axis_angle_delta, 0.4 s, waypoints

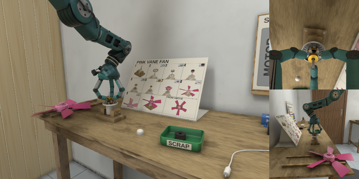R 314 347 871, 0 0 -100, 91 41 0, 37, tips 0 -27 136, 23 13 137, -23 13 136. Base. Camera 362 -414 1035, 8 98 -16, 100 -9 -3

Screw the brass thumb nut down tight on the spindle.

position: -0.1 0.0 0.0; rotation: 0.00 0.00 1.00 55.8; gripper: 3.7; thumb: 0.0 -0.1 -0.1; index: 0.0 0.0 0.0; middle: 0.0 0.0 0.0
base: 0.0 0.0 0.0
